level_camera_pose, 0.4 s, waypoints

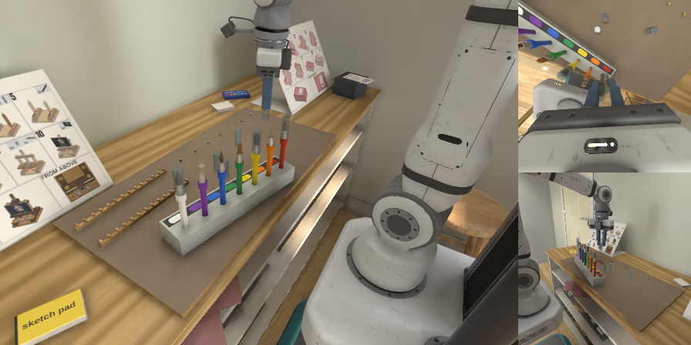R 30 274 647, 0 100 0, 6 0 100, 18. Base. Camera 502, 3 59 81, 100 -5 0
R507568412500600500506500600018 B500500500

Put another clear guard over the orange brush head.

R511565399500600500513500599015
